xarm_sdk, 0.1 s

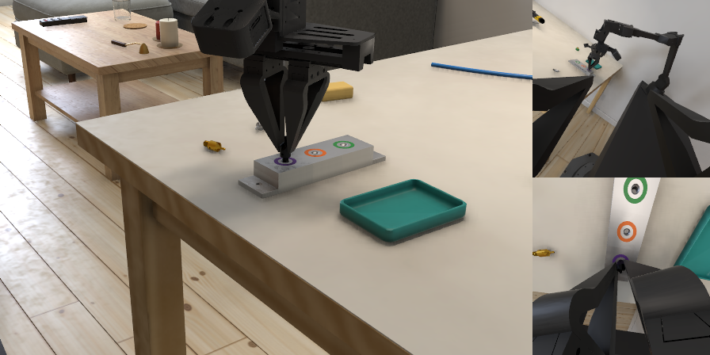R 460 -155 41, -1 -1 -100, 51 -86 1, 9. L 241 154 225, 33 -93 -12, -89 -35 29, 66. Camera 132 -674 275, 47 79 -40, 86 -51 0
right.set_servo_cartesian([459.7, -154.8, 41.4, 179.6, 0.6, 30.7])
right.set_gripper_position(111)
left.set_servo_cartesian([240.9, 153.9, 225.5, 113.3, -71.9, -2.7])
left.set_gripper_position(850)

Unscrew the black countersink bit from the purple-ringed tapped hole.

right.set_servo_cartesian([460.4, -154.3, 41.3, 179.7, 0.4, 30.9])
right.set_gripper_position(279)
left.set_servo_cartesian([241.1, 154.0, 225.4, 113.1, -71.9, -2.4])
